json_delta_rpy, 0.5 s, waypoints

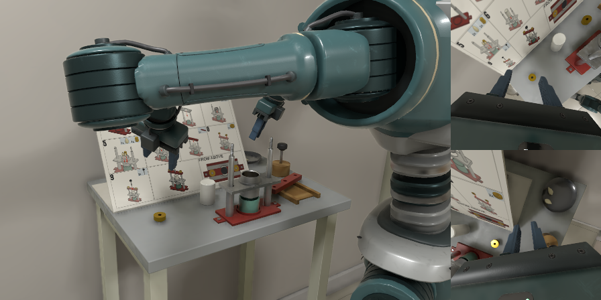R 498 -239 132, 37 8 -93, 21 -98 1, 22. L 488 164 165, 41 -37 -83, -91 -27 -32, 56. Base. Camera -137 752 473, 57 -76 -32, -79 -61 3

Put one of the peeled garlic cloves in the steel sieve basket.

{"right": {"position": {"x": 103.7, "y": -76.1, "z": -80.9}, "rotation": {"roll": 0.6, "pitch": -2.5, "yaw": 15.0}}, "left": {"position": {"x": 0.4, "y": -0.2, "z": -0.2}}}
